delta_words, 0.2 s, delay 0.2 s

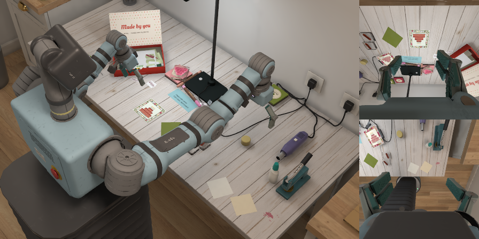R 248 1125 1020, 5 100 4, 68 0 -73, 120. L -186 1287 1382, 21 96 17, -69 2 73, 81. Camera 1527, 0 75 67, 100 0 0

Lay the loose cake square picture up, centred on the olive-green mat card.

R left 1 tipaway 0 L right 18 away 16 tipaway 3 cw 1 tipleft 1
